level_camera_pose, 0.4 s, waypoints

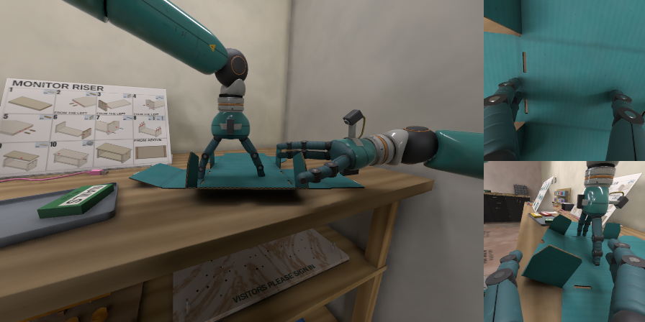R 102 74 318, -99 14 1, -1 -13 99, 126, tips 0 -75 145, 12 73 147, -12 74 147. L -29 120 393, -3 100 7, 100 2 5, 126, tips 0 79 144, 12 -74 147, -12 -74 147. Base. Head -3 13. Camera 136, 0 23 97, 100 0 0
R526518329401514501499487599126t500500500i500500500m500500500 L493530348497600507600502505126t500500500i500500500m500500500 B500500500 E500500

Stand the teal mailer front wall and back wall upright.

R526519330401514500499487599126 L492532348496600506600504505121t500492503m500497499
